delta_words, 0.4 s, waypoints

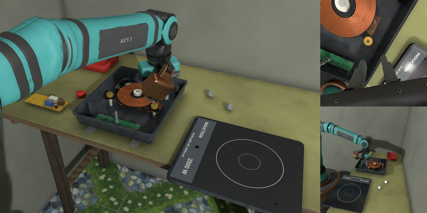R 5 532 771, 2 100 3, 95 -3 31, 32. Base. Camera 639, 1 59 80, 100 -1 0

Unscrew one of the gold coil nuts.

R left 16 down 18 away 34 tipnear 2 cw 4 tipleft 1 B500500500
